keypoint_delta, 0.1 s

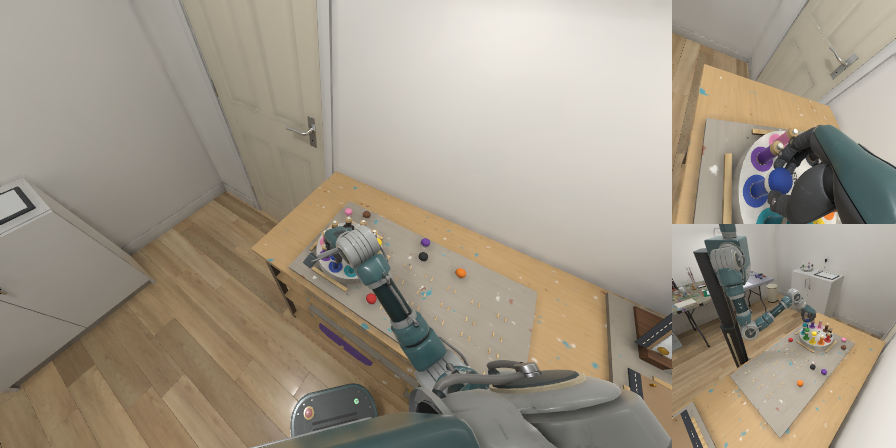R -5 594 359, 1 100 2, -36 -2 93, 23, tips 15 26 124, 24 64 125, 6 65 125, -10 43 56, -22 42 51. Base. Camera 716, 0 78 63, 100 0 0

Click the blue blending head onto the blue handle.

R501508499495499512506500483t503526491i498488496m500487495r500500500l500500500 B500500500
